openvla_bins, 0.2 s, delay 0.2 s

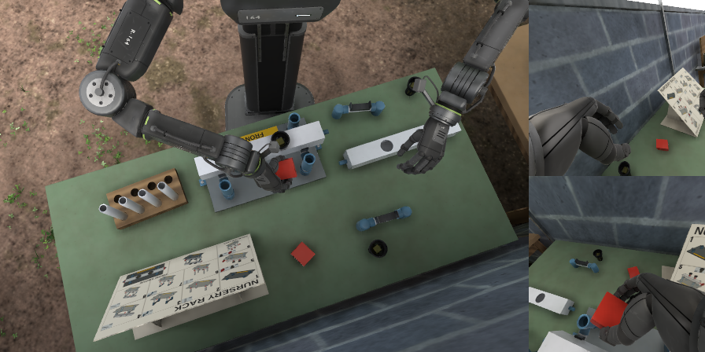R 53 -17 983, 48 -34 81, 25 94 24, 47, tips 12 11 105, 18 70 105, 4 71 106, -11 71 102, -23 66 92. L 315 -38 866, -43 43 79, 10 -85 52, 24, tips 12 -21 104, 18 -58 105, 3 -58 105, -10 -58 103, -23 -60 92. Base. Camera 1215, 0 -25 -97

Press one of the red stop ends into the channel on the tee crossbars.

98 115 128 143 135 150 102 128 128 128 128 128 128 128 128 128 128 128 128 128 128 128 122 114 152 132 100 129 76 128 128 128 128 128 128 128 128 128 128 128 128 128 128 128 128 128 128
